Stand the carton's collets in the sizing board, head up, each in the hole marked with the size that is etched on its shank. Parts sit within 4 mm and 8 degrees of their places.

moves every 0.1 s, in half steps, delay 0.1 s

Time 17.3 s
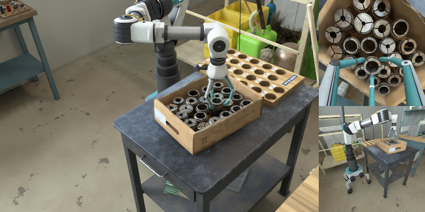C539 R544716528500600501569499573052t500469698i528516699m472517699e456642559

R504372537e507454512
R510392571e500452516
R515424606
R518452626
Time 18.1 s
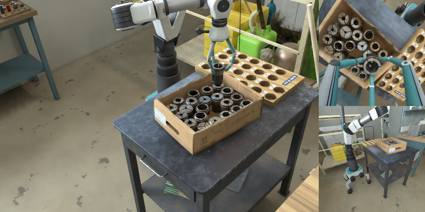C539 R549695561500600500569500573052t500469698i528516699m472516699e457630563

R521494642e529472510
R519496640e534472511
R518496642e538470513
R518496642e545468515
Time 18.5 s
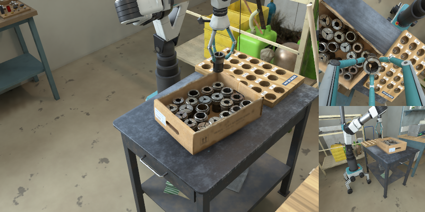C539 R553695585500600499569500573052t500469698i528516699m472516699e463624565

R519498640e552468517
R520502638e559468520
R517514627e559474520
R513522607e556484516
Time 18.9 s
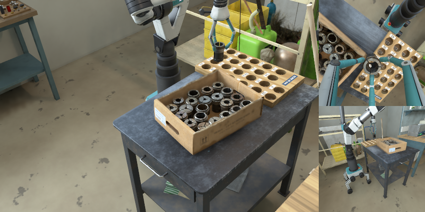C539 R556696608500600499569500573052t500469698i528517699m472516699e474617569

R509526572e540496509
R505522542t500518496i475485492m527486492e521504501
R501514517e506506498
hold
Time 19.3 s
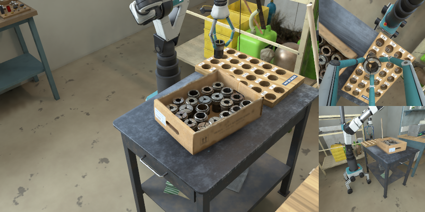C539 R557701617500600500569500573052t500469698i528516699m472517699e480616570

R500498503
hold
hold
R500506503
R500522503
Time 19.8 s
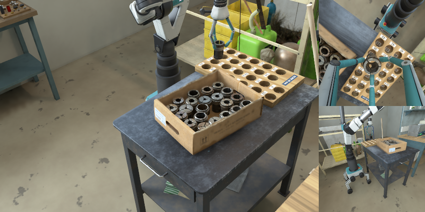C539 R557701617500600500569500573052t500469698i528516699m472517699e480617570

R497548502502500499500
R497568502503500498500
R497582502e505542478
R498582504502498496500e509540483
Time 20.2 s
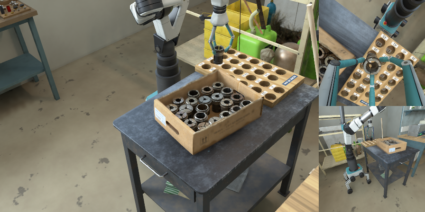C539 R557712617501600502569498573052t500469698i528516699m472517699e481622567

R498568504
R500552503
R500540503i474486492m526484492
R501538504
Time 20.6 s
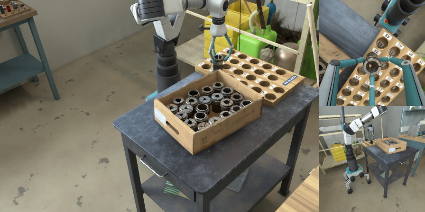C539 R557723617502600502568497573052t500469698i528516699m472517699e483627565

R500534503
R500528503
R500516503
hold
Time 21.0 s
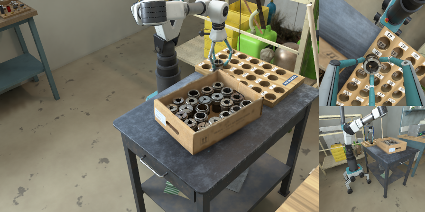C539 R557729617502600502568497573052t500469698i528517699m472516699e485630564

hold
hold
R500498503498502501500t500513497i480489494m520489494
R500496503t500504500i493496499m507496499
R500486503t500499500i501500500m499500500
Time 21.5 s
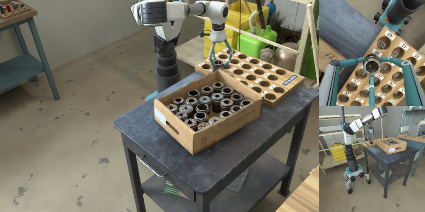C539 R557730617502600501568498573053t500468699i528517699m471517699e485630564

R500468503t500499500i501501500m499501500e488484504
R498438501t500499500i501501500m499501500e476468509
R499412498500504500500t500499500i501501500m499501500e470458514
R494414487500516500500t500497500i503501500m498501500
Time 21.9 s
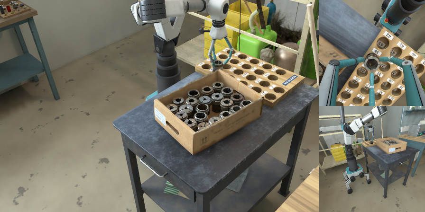C539 R557721617502600501569498572057t500466699i530518699m469518699e483625566

R490428472500530500500t500496500m498501500
R486452463498540501500
R486468463498544501500
R486480463498546501500i501500500
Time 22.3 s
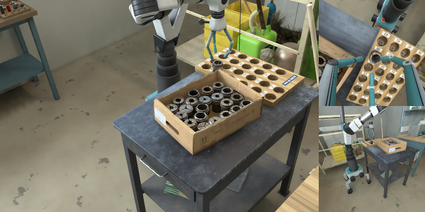C539 R555711611502600501582498557062t500463699i532519699m468519699e475622567

R487486464500546500500e462494500
R486490463500546500500
R487492464498546501500
R487492464498546501500
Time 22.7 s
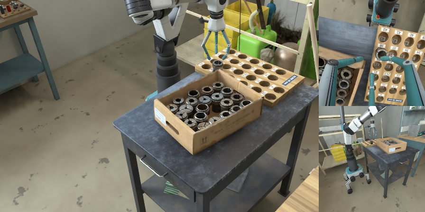C539 R552710604502600500595498532063t500463699i533519699m468519699e469621567

R487494464498546501500
R486494463500548500500
R486496463500546500500e469502499
R486498463500546500500
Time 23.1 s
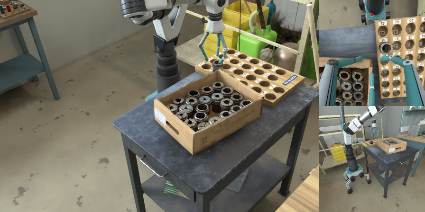C539 R550709597502600500600498504063t500463699i533519699m468519699e464621567

R486498463498546501500
R486498463498546501500
R487498462500546500500
R489498463500546500500
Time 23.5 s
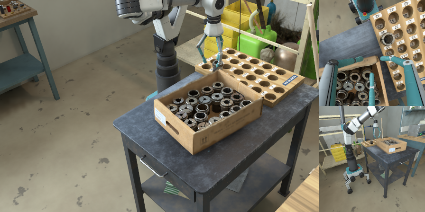C539 R548709591501600499597499477063t500463699i533519699m468519699e460621567

R486496463500546500500e474506500
R486498463500546500500e476504501
R486498463500546500500e476504501
R486498463500546500500e477506500
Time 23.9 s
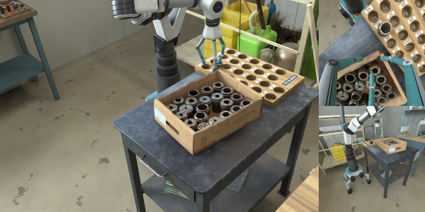C539 R545709584501600500587499451063t500463699i533519699m468519699e456622567

R486498463500546500500e480506501
R487498464500546500500
R487500464500548500500
R487500462498548501500
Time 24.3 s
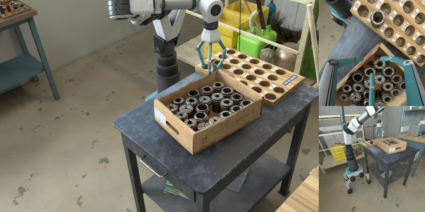C539 R543709577501600500570499429063t500463699i533519699m468519699e452622567

R486502463500546503500
R487502462500546500500
R486506460500546500500e482508499
R483516452500542500500
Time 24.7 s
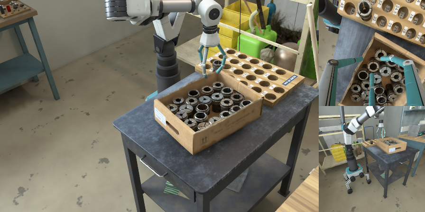C539 R540710570500600500548500412063t500463699i533519699m468519699e449624567

R481524451500536500500e483528491
R485530461500524500500e483540485
R490526477e489538486
R497516492e494528489
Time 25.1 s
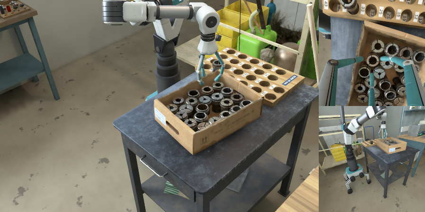C539 R537715562500600501532501405063t500463699i533519699m468519699e447629565

hold
hold
hold
hold
R501504502
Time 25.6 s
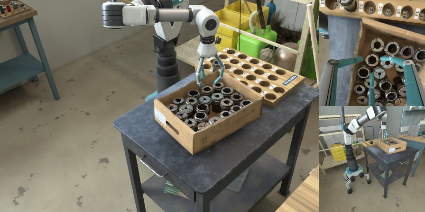C539 R538716562500600500532500405063t500463699i533519699m468519699e446630565

R501514502
R501532502498500501500
R501546504
R501550504
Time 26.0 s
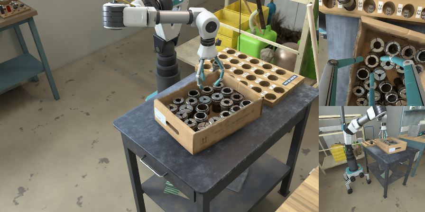C539 R538721562500600500532500405063t500463699i533519699m468519699e447632564

R501544504
R500534503
R500524503t500502500i498499500m501499500
R500518503t500504500i494497499m506497499
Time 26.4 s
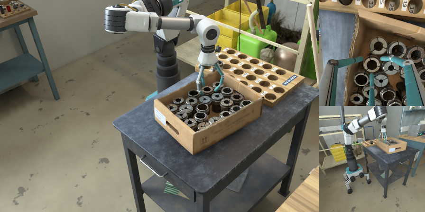C539 R538728562500600500532500405062t500463699i533519699m468519699e448635562

R500512503t500501500i499499500m501499500
Rt500504500i494497499m506496499
Rt500499501i501501501m499501501
R500498503
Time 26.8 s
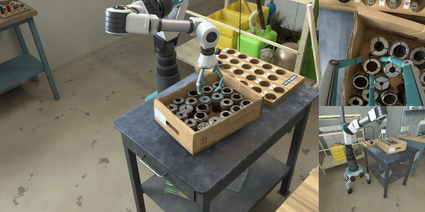C539 R538730562500600500532500405057t500465699i530517699m470517699e448635562

Rt500502501i501501501m499501501
Rt500506499i494496499m507496499
Rt500514497i483490496m517490496
Rt500520494i474485492m526485492
R501494502
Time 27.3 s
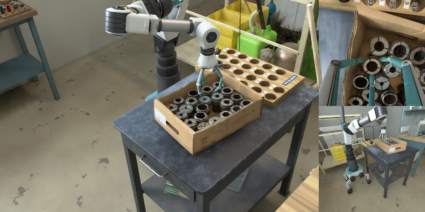C539 R538730562500600500532500405051t500469699i528516699m472516699e448636562

R500482503t500519495i474485492m526485492e498490504
R500464503m526485491
R501432504i474484491
R501402504500498500500
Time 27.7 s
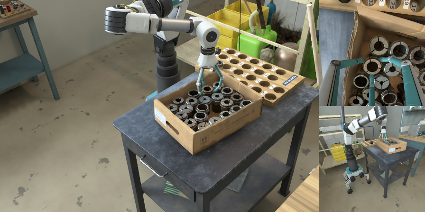C539 R538727562500600500532500405050t500470698i528516699m473516699e448633563

R502374503500496500500e489460519
R505364509500492500500e493454521
R518374532500480500500e512448521
R533394558500468500500
